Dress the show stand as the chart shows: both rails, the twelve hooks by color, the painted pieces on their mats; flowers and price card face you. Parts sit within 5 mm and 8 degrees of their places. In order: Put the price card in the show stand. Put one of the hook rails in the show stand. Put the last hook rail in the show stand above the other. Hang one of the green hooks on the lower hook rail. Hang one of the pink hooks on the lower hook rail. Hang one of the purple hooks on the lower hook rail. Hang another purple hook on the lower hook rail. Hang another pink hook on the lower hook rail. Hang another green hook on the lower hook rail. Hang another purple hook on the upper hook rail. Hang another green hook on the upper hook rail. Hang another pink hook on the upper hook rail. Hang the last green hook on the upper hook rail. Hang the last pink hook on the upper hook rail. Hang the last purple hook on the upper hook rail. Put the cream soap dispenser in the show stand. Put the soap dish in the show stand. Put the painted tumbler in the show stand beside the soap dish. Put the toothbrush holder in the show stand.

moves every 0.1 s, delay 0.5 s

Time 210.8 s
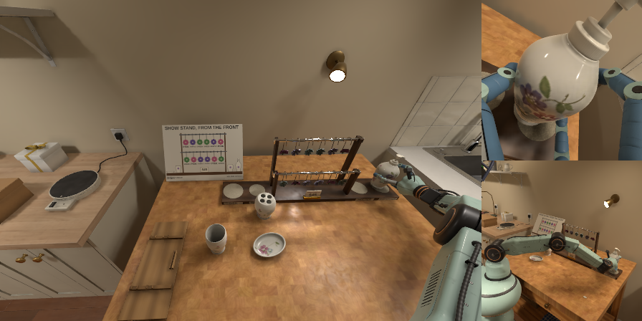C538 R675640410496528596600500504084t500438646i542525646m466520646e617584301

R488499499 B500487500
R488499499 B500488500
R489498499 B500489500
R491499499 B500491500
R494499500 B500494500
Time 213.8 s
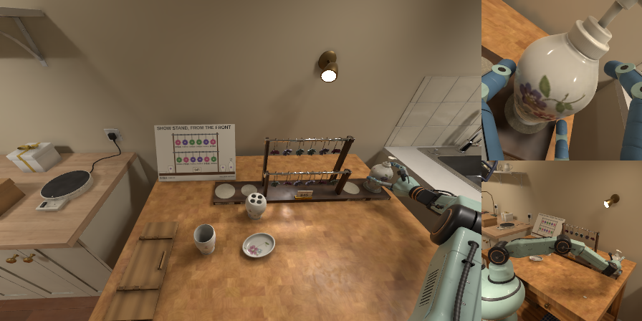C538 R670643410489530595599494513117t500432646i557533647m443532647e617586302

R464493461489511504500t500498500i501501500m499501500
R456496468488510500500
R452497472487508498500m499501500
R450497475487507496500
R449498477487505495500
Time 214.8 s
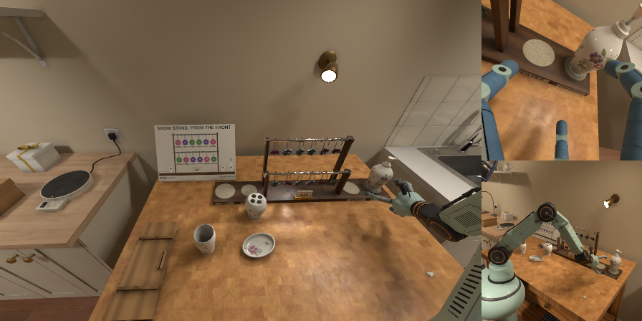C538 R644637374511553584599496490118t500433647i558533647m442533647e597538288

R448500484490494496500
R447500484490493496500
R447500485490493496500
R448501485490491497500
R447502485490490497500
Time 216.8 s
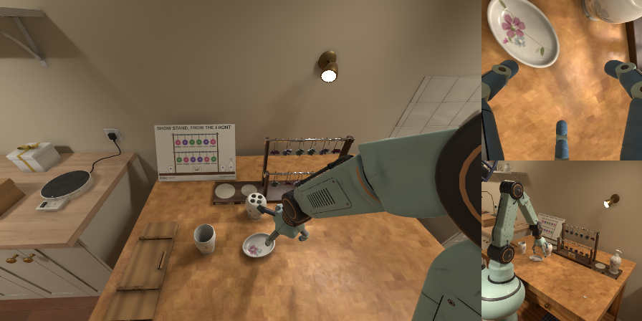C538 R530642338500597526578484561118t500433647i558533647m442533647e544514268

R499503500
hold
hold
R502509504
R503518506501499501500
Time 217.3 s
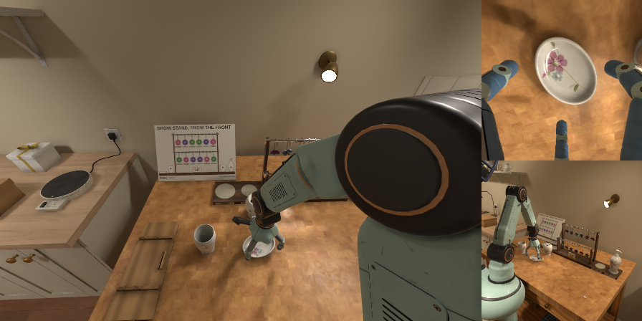C538 R514654334498600507568496573118t500433647i558533647m442533647e534520282

R502519505501498501500
R501515503t500507500i496498500m504497500
R500512501t500513500i490495500m510494500
R500510500i490495500
R500506500i490494500m510495500
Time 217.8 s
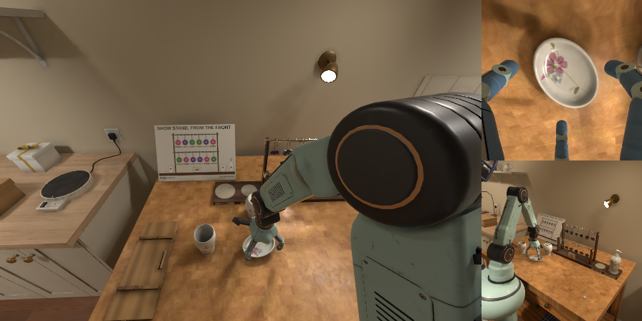C538 R514656335498600506567497574118t500433647i558533647m442533647e534522285

Rt500492500i501500500m510495500
Rt500494500i498498500m502499500
Rt500499500i493496500m506497500
Rt500505500i490495500m505497500
Rt500509500i487493499m510495499
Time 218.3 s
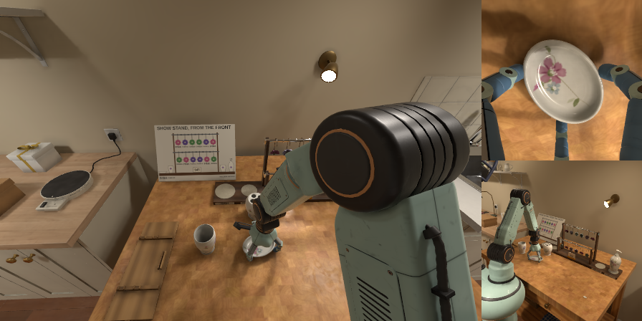C538 R515664336497600507566497575098t500444647i550529647m451528647e532526291

Rt500508500
Rm510496499
hold
hold
R500489500
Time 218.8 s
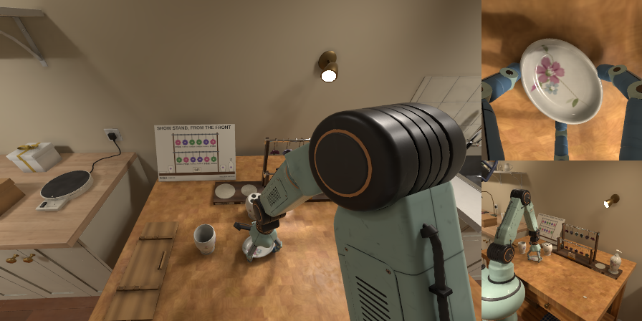C538 R515664336497600507566497575096t500440647i548527647m454525647e532526291

R500477501502500500500
R498465504505500502500
R495457507507500503500
R489456515506502502500m509498500
R483459524504503501500
R478467532500504501500
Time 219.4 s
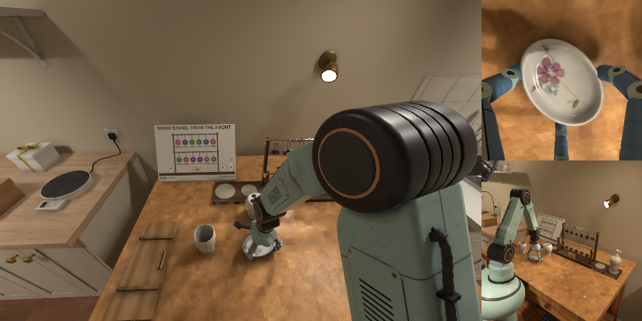C538 R515661336497600508566496575093t500441647i548527647m456524646e532526290

R475475537498505500500
R472483541497506500500
R471489542497505500500
R471495544497505499500
R471501543497505499500
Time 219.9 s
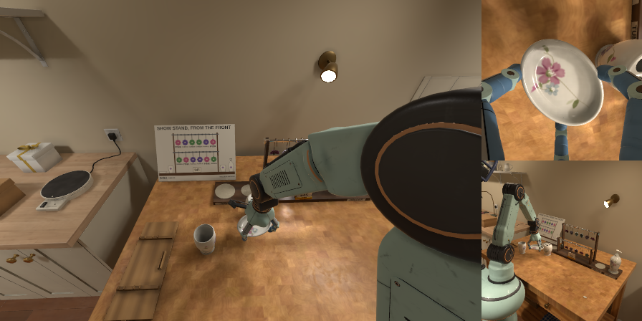C538 R509639345494598517569491572094t500441647i548527647m456524647e536517276

R471507543497506499500
R472512544497506499500i489492499m510498499
R475517543498506499500
R477522542498507499500
R480527540500506500500
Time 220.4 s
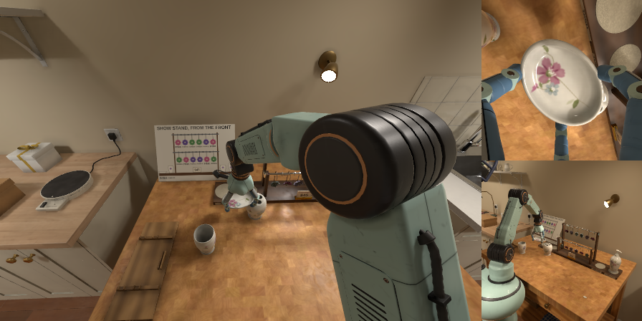C538 R494632367497599511575495566093t500442647i548528647m456525647e528526289

R484530537502504501500
R490529530503502501500
R495526522503501501500
R498513512
R500504504
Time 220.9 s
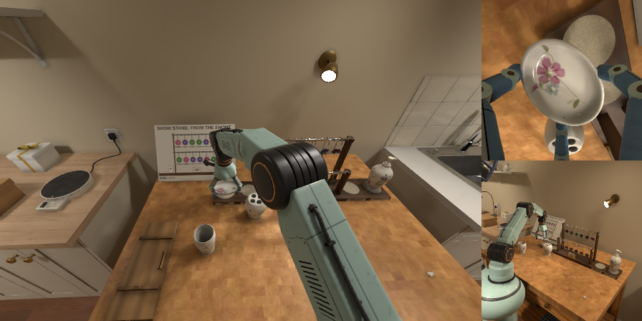C538 R480641390501600504583497556093t500442647i549527646m457525647e516551310

Ri488494500m508498500
R500499500
R500500501501500501500
R503504502501501502500
R506508503501501503500
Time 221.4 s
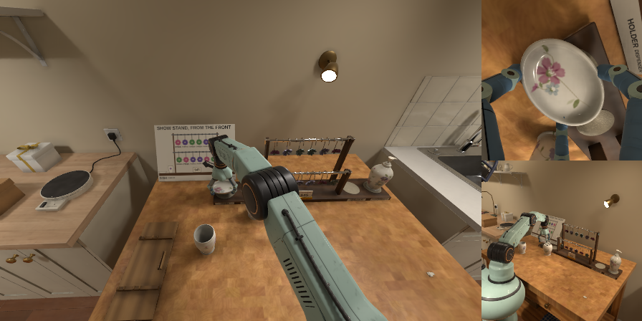C538 R476653401500600507585497553093t500442647i549527646m457525646e512573320

R505509502
R502508501t500504500i491495500m507498500
R500505500t500501500i497498500m502499500
Rt500499500i501500500m499501500
R500500500t500497500i503502500m497502500
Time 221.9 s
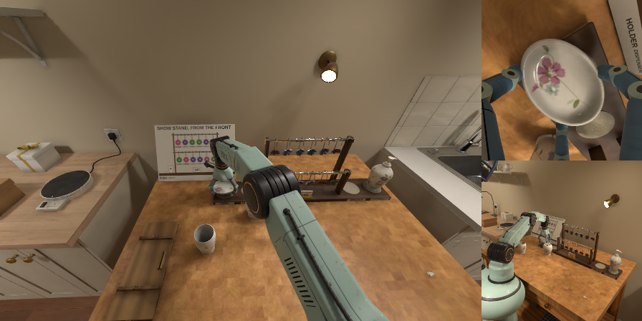C538 R477655402498600508585498553093t500442647i549528647m457525647e512572320

Rt500495500i504502500m496503500
Rt500491500i507505500m487508500
Rt500496500i505503500m490506500
Rt500499500
Rt500502500i500501500
R500491497i499500500
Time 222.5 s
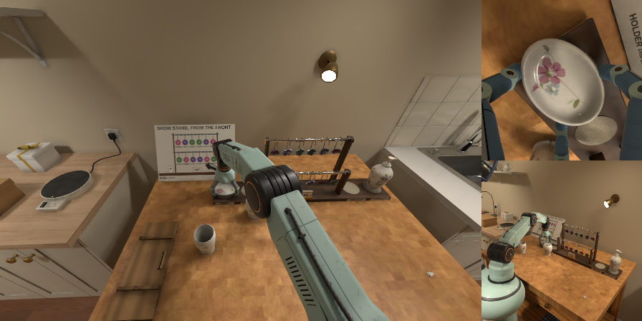C538 R478658403497600508585498552097t500440647i551529647m455526647e513573321

R501478494499500500500
R500469482498499499500
R498466468498498499500t500502500i498499500m501499500
R495467458498498499500t500505500i496497500m503498500
R493470454498498499500
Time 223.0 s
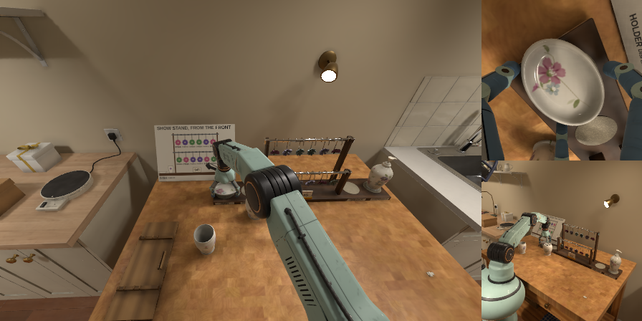C538 R478658403497600508585498553113t500435647i556532647m444532647e513573321

R491474453498498499500i496497500m503498500
R489476452499497500500t500502500i496498500m504498500
R488478451499496500500
R488480450499496500500t500497500m504498500
R487483450500496500500t500502500i495497500m504498500
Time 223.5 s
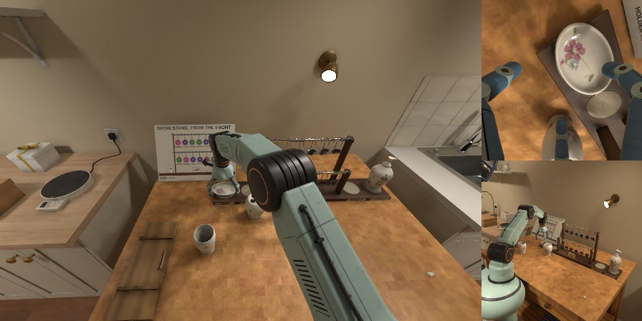C538 R477642390497600506584499554110t500437647i554531647m445532647e514554312

R486486448500495501500t500500499i499500500m500499500
R486494448499495501500t500503500i497498500m502499500
R486505451498495500500t500501500i502501500m500500499
R489517462497496498500t500503500
R494526480495497497500t500502500m499500500
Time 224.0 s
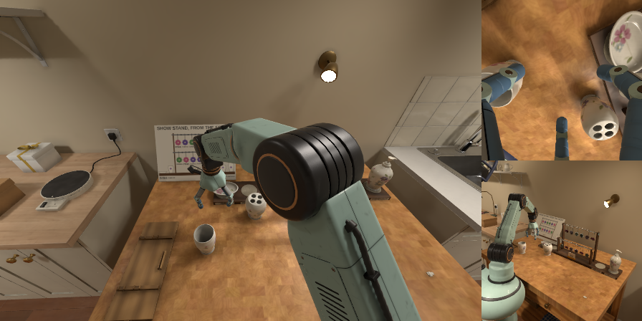C538 R471630363497600505581499559100t500441647i549528647m450529647e516533294

R497522492496499497500
R499509499498500499500
hold
R501500500
hold
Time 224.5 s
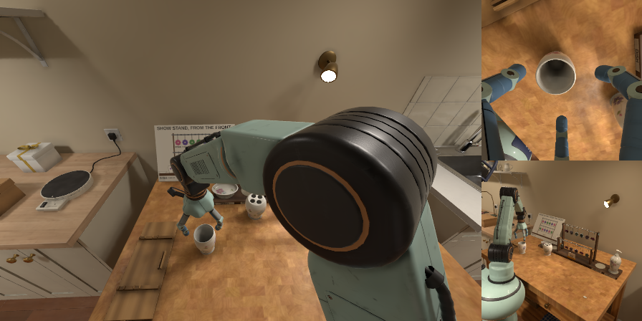C538 R464630337497600504575499566096t500442647i548528647m452528646e517524280

R501508502
R503519503
R504525503
R503525503t500502500i498499500m502499500
R501520502500499500500t500512500i490494500m511494500
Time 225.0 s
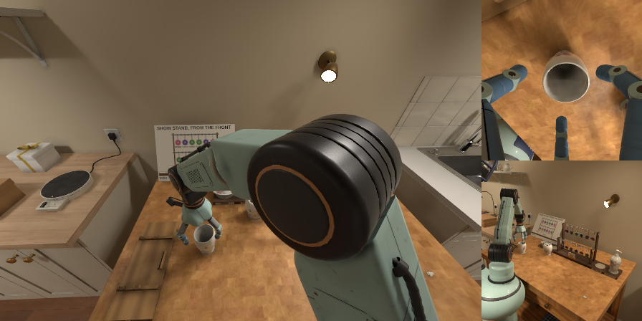C538 R463635335500600500574500567096t500444647i548528647m451528647e514527282

R500516500
R500510500500500500500t500510500i490494500m510494500
Rt500511500i490494500m511494500
Rt500498500i497498500m511494500
Rt500504499i495497499m505497499
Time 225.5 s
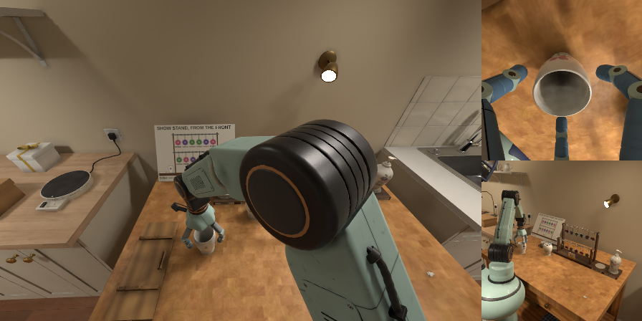C538 R465645336500600500574500567096t500444647i548528647m451528647e512530286

Rt500511497i485491496m513492496
Rt500520495i476487493m520489493
Rt500520496i476486493m522488493
Rt500519496m522488493
hold
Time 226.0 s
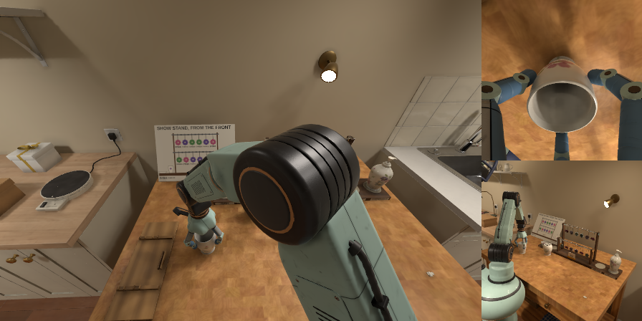C538 R465649337500600500574500567072t500456647i539523647m463522647e510532287

hold
R500490500
R501479503501501501500
R505472515503504502500
R510470529503507503500
R515474539502510502500
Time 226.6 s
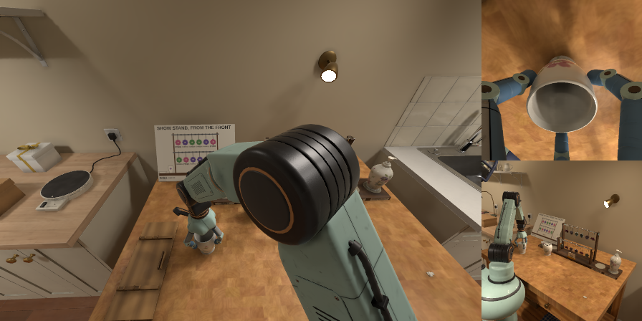C538 R465649337500600500574500567070t500456646i538522646m464520647e510532287

R519480544501513500500
R522485546501514500500
R524488545500514500500
R526490544500513500500
R527492544500513499500
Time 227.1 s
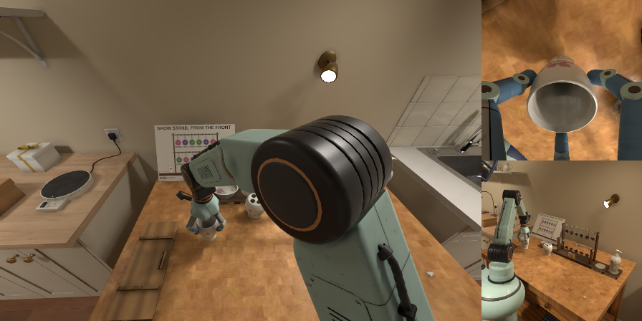C538 R468637345496600503579501562070t500456646i538522646m464521647e515529286

R529493544500513499500
R530496543500513500500i477484493
R532498542500514500500
R533502541499514499500
R533510539498513499500
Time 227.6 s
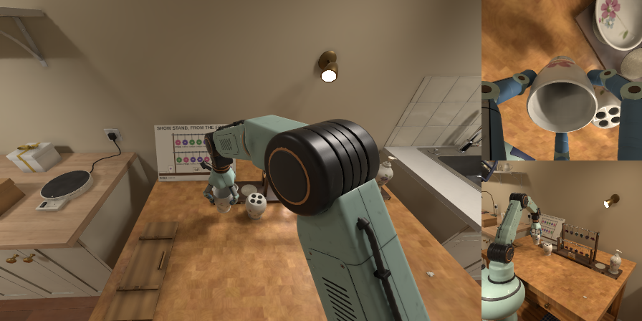C538 R481630370497600504592501539070t500456646i538522646m464521647e520534296

R530519536497512499500
R520524529499508499500
R509524520
R502514509501501500500
hold
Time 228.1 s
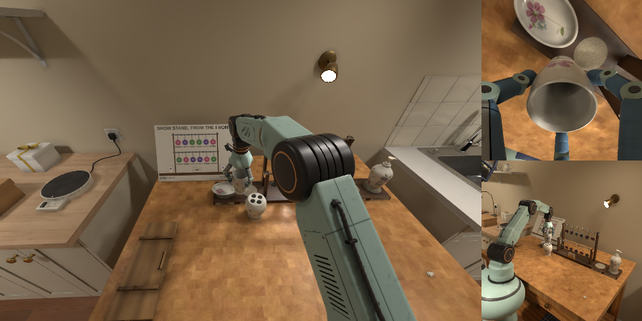C538 R498629393499600502599501514070t500456646i538522646m464521647e525546310

hold
hold
R502503501501499500500
R505506502501498500500
R504506501
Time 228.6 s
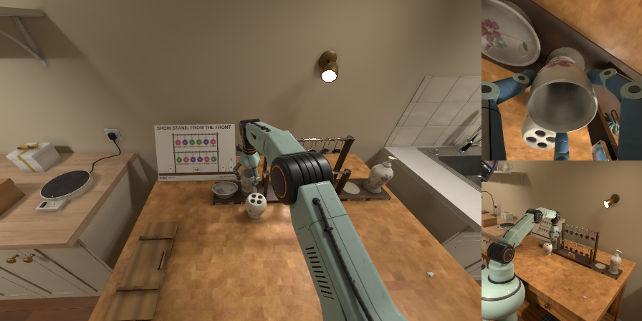C538 R506640404500600500600500504070t500456646i538522646m464521647e527563321

R501506500t500514497i483488495m517491495
R500504500t500505499i494496499m506497499
R500502500t500499500i501501500m499500500
Rt500497500i502502500m497501500
Rt500495500i504502500m496502500
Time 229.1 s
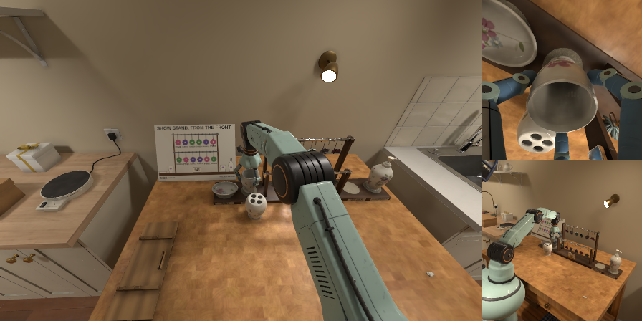C538 R507641405500600501600500506070t500456646i538522646m464521647e528563321

Rt500491500i507504500m490506500
Rt500493500m492505500
Rt500496500i504502500
Ri501501500
R500495500t500501500
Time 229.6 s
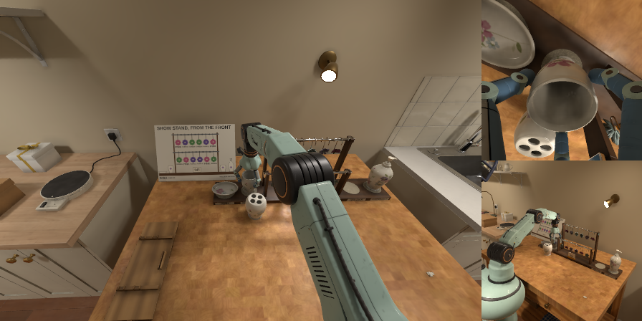C538 R507643405500600501600500506075t500454646i540523647m462522647e528564322

R500482500
R500471494501499499500t500491500i508505500m492505500
R500468481502497497500t500490500i509505500m491505500
R499470468503494494500
R499480460505490491500
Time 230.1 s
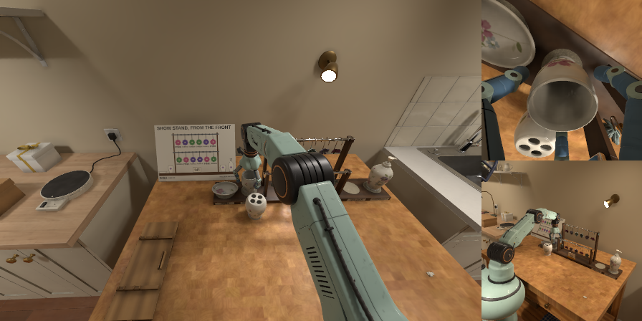C538 R507643405500600501600500506091t500446646i546527647m454526647e528564322

R499490457507488491500
R500496456508486492500
R501500458508485493500
R501505461507484494500
R501512468505486495500
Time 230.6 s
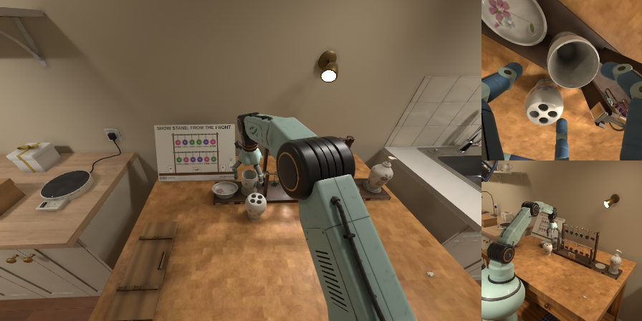C538 R507628395506600506599493512109t500438646i554531647m446531647e528549313

R503521480502490496500
R504523489500493498500
R503514496
hold
hold
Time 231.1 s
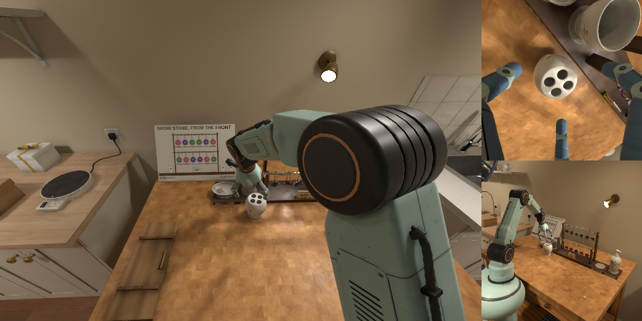C538 R507628374515596524590476536110t500437646i555532647m445531647e528527291

hold
R504511505
R509522509500501500500
R510527510
R508525509500501500500t500509500i495497500m505497500
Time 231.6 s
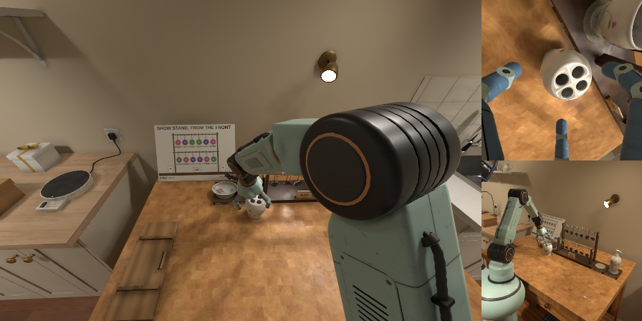C538 R509635369516595526586474544110t500437646i555532647m445531647e528526289

R505520506t500515500i490494500m510494500
R502515504t500513500i490494500m510494500
R501508502t500506500i490494500m510494500
Rt500491500i490494500m510494500
Rt500494500i496498500m504498500
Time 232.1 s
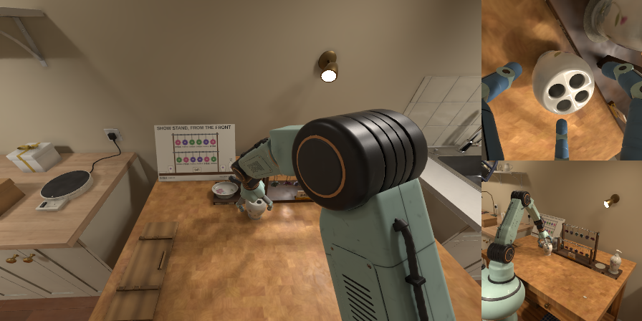C538 R512644373516595526586474543110t500437646i555532647m445531647e528529294

R500500500t500504500i486492498m514493498
Rt500517499i476487495m523488495
Rt500519498i473486494m526486494
hold
hold
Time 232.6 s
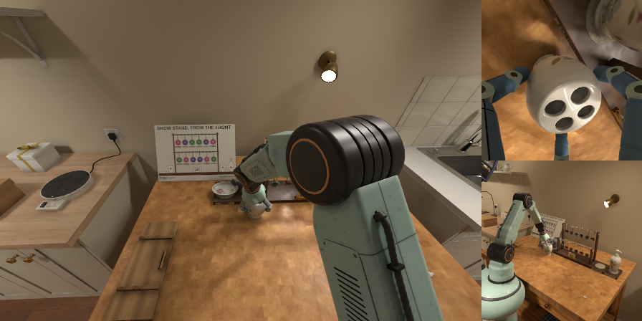C538 R513650374516595526587474542089t500445647i545525647m456525647e527533298

R500490500
R502479499501500500500
R512472491502502500500m526487494
R524470481501503500500
R531476473499503500500
R535483468497503499500
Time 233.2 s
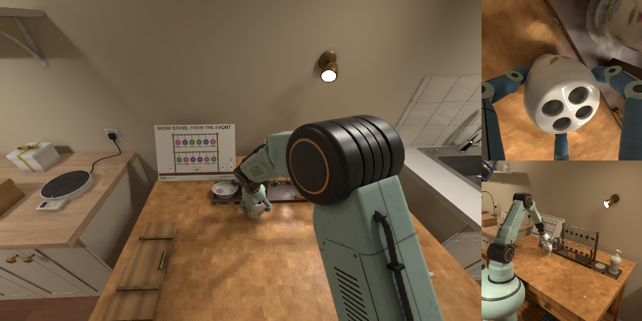C538 R513650374516595526587474542084t500447647i544524646m458523646e527533298

R537488465495503498500
R536490465494502498500
R538492464493501498500
R538493465493501498500
R539494466492501499500
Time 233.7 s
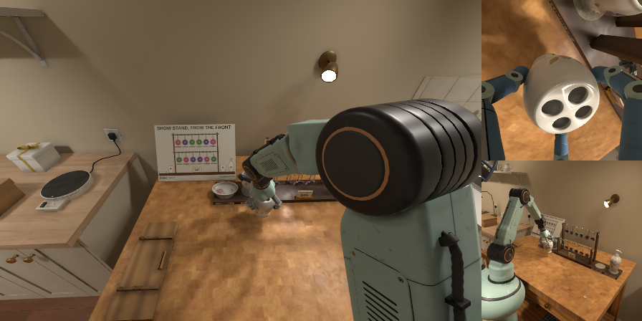C538 R522637367517595527588473539084t500447647i543523646m457523646e534523287

R540495467492501499500
R542495468492502500500
R543496470492504501500
R544497473492505501500
R545497476493505502500
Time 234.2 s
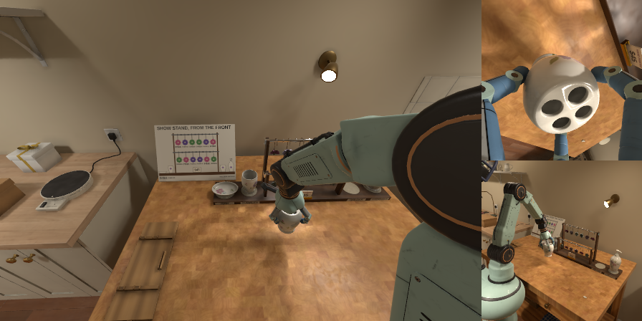C538 R542632348520597516588475539084t500447647i543523646m457523646e543516273

R548497480494506503500
R550498484494507503500
R551500492496506504500
R552500500497504504500i474488494m526488494
R551501510498502504500
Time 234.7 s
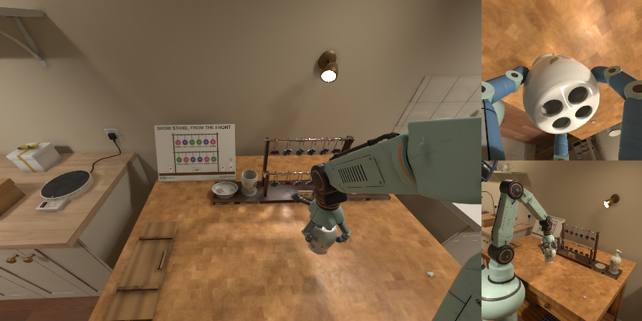C538 R565631330519598501591482538084t500447647i543523646m457523646e549512265

R550502519500499504500
R544503527502496504500
R539503534503494504500
R534504540504492503500
R530504544505491501500
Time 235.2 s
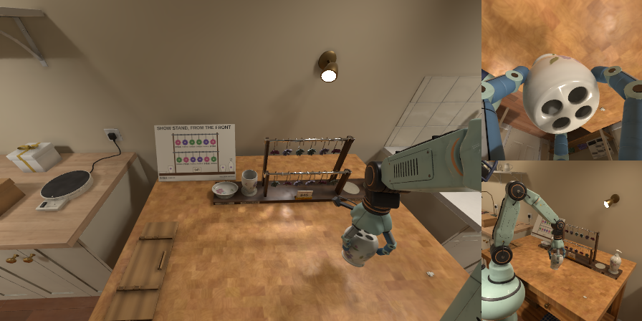C538 R592630323511599491595492530084t500447647i543523646m458523646e557514268

R525504546506490500500
R521504547507490500500
R518503547507490500500
R516503550507491499500
R514504550507492498500
